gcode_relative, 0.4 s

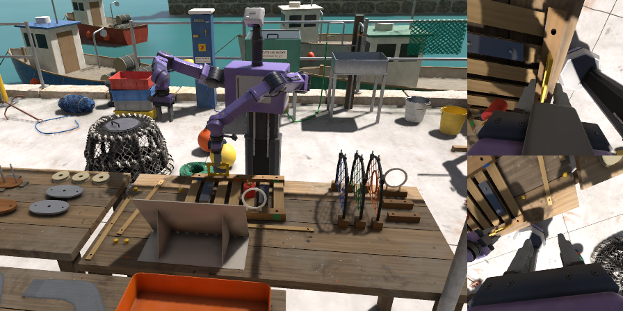R 488 -353 345, 0 1 -100, -1 -100 -1, 50. L 463 -96 124, 0 0 -100, -98 -21 0, 38. Base. Camera 2028 508 1033, -84 -28 -46, -30 95 -2

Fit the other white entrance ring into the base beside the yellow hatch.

T2 G91 G1 X3.0 Y80.4 Z43.2
